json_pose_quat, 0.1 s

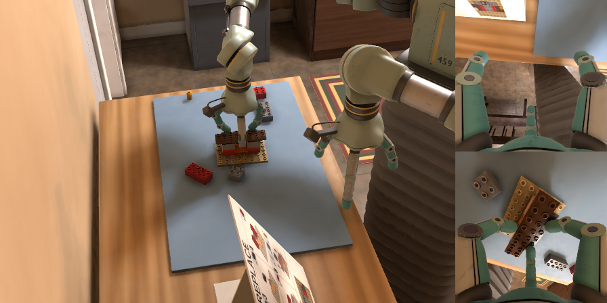R 408 -390 60, 2 2 -100, -62 -78 -3, 51, tips 0 -33 134, 29 16 134, -30 17 134. L 482 -2 245, 0 0 -100, 0 -100 0, 142, tips 0 82 147, 71 -41 147, -71 -41 147. Base. Camera 1209 457 1066, -49 -55 -67, -72 69 -4
{"right": {"position": [0.408, -0.390, 0.060], "rotation": [0.014, -0.943, 0.331, -0.006], "gripper": 0.051, "thumb": [0.000, -0.033, 0.134], "index": [0.029, 0.016, 0.134], "middle": [-0.030, 0.017, 0.134]}, "left": {"position": [0.482, -0.002, 0.245], "rotation": [0.000, -1.000, -0.001, 0.001], "gripper": 0.142, "thumb": [0.000, 0.082, 0.147], "index": [0.071, -0.041, 0.147], "middle": [-0.071, -0.041, 0.147]}, "base": [0.000, 0.000, 0.000]}

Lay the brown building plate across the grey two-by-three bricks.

{"right": {"position": [0.408, -0.390, 0.071], "rotation": [0.016, -0.943, 0.331, -0.006], "gripper": 0.056, "index": [0.032, 0.017, 0.135], "middle": [-0.033, 0.018, 0.135]}, "left": {"position": [0.483, -0.002, 0.245], "rotation": [0.001, -1.000, -0.001, 0.002]}}
